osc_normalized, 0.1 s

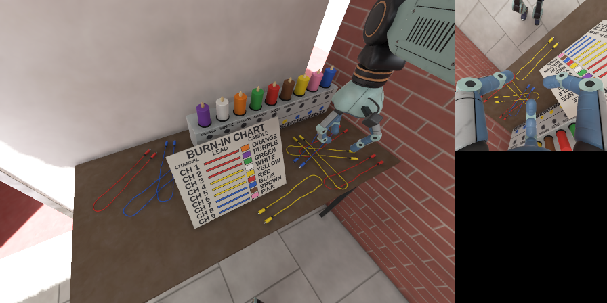R 455 170 366, -13 -7 -99, 22 97 -10, 51, tips 0 -41 144, 26 15 134, -26 15 134. Base. Head 30 51. Camera 39 248 714, 54 32 -78, 51 -86 0

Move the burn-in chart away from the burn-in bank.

[0.023, 0.155, -0.049, -0.025, -0.003, -0.055, 0.50, 0.000, 0.028, -0.015, 0.000, 0.000, 0.000, 0.000, 0.000, 0.000, 0.000, 0.000, 0.000, 0.000, 0.000]
